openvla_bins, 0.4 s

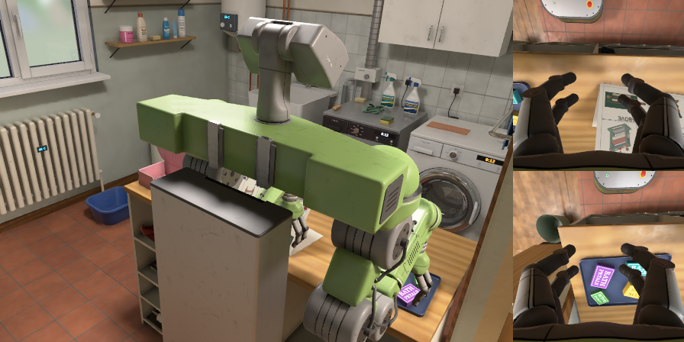R 413 338 1145, -3 90 43, -78 -30 56, 66, tips 18 -41 147, 18 41 147, -18 41 147, -18 -41 147. L 102 220 1365, -3 90 43, -78 -29 55, 65, tips 18 41 147, 18 -41 147, -18 -40 146, -18 41 147. Base. Camera 1739, 4 -90 -43

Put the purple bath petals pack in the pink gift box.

150 125 162 127 149 138 144 128 126 128 128 130 128 128 129 128 128 126 128 128 128 128 128 128 128 133 128 128 128 128 128 128 128 128 128 128 128 128 128 128 128
